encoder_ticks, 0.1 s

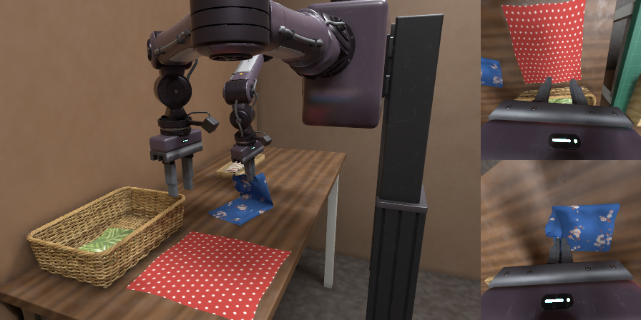R joints 95 13 -119 112 -72 -1 23, 333 -70 109, -5 -17 -98, 27 95 -18, 2. L joints 144 82 -146 131 -84 3 -55, 333 339 221, 0 0 -100, 17 99 0, 36. Torso joints 782. Base. Camera -73 930 489, 39 -88 -29, -92 -40 -3
3133,2195,697,3320,1232,2036,2308,2,3681,2982,383,3534,1095,2081,1428,36,782,0,0,2048

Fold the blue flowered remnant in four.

3142,2110,679,3248,1234,2090,2318,3,3683,2983,384,3534,1093,2082,1427,36,782,0,0,2048
